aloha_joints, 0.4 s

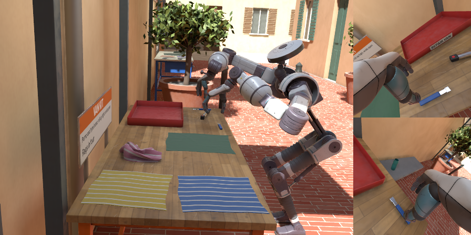R joints 149 38 -102 117 -98 112 -43, 682 -156 962, 0 0 -100, 42 -91 0, 73, tips 22 11 153, 29 104 155, 6 104 154. L joints 96 70 -38 131 66 -91 51, 636 313 962, 0 0 -100, -100 0 0, 72, tips 21 -11 153, 29 -104 155, 6 -103 155. Torso joints 270. Base. Camera 876 2398 1459, -1 -97 -26, -100 -1 4
[1.667, 1.228, -0.670, 2.285, 1.154, -1.585, 0.885, 0.60, 0.021, -0.011, 0.153, 0.029, -0.104, 0.155, 0.006, -0.103, 0.155, 2.601, 0.660, -1.788, 2.034, -1.707, 1.962, -0.743, 0.61, 0.022, 0.011, 0.153, 0.029, 0.104, 0.155, 0.006, 0.104, 0.154, 0.270, 0.000, 0.000, 0.000]

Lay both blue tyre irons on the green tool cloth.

[1.618, 1.266, -0.676, 2.351, 1.136, -1.551, 0.935, 0.49, 0.021, -0.018, 0.153, 0.029, -0.096, 0.155, 0.006, -0.095, 0.155, 2.672, 0.578, -1.933, 1.982, -1.543, 1.924, -0.492, 0.50, 0.022, 0.017, 0.153, 0.029, 0.097, 0.155, 0.006, 0.096, 0.154, 0.270, 0.000, 0.000, 0.000]
